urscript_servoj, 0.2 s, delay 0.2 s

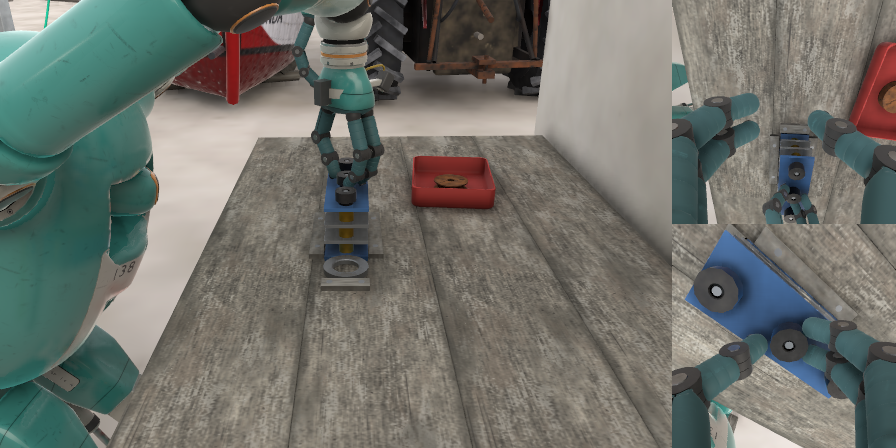R joints 150 44 -96 98 121 -79 125, 448 15 97, 0 1 -100, 69 -72 -1, 25, tips 0 -21 145, 12 22 147, -12 21 147. L joints 148 84 -83 112 -57 103 64, 418 222 190, -1 0 -100, 100 2 -1, 36, tips 0 27 145, 12 -26 146, -12 -26 146. Torso joints 341. Base. Camera 476 -784 385, -5 91 -42, 100 4 -2
servoj([2.6121, 0.7765, -1.6696, 1.7165, 2.1148, -1.3874, 2.1861]) # right
rq_move(204) # right
set_thumb([0.000, -0.021, 0.145]) # right
set_index([0.012, 0.022, 0.147]) # right
set_middle([-0.012, 0.021, 0.147]) # right
servoj([2.5844, 1.4714, -1.4539, 1.9617, -0.9957, 1.7923, 1.1185]) # left
rq_move(183) # left
set_thumb([0.000, 0.027, 0.145]) # left
set_index([0.012, -0.026, 0.146]) # left
set_middle([-0.012, -0.026, 0.146]) # left
set_torso([0.341])
set_base([0.000, 0.000, 0.0000])

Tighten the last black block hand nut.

servoj([2.5118, 0.7864, -1.5382, 1.7249, 2.0319, -1.4690, 1.3209]) # right
rq_move(198) # right
set_thumb([0.000, -0.022, 0.145]) # right
set_index([0.012, 0.022, 0.146]) # right
set_middle([-0.012, 0.023, 0.146]) # right
servoj([2.5824, 1.4722, -1.4549, 1.9633, -0.9963, 1.7905, 1.1183]) # left
set_thumb([0.000, 0.026, 0.145]) # left
set_middle([-0.012, -0.027, 0.146]) # left
set_base([0.000, 0.000, -0.0001])
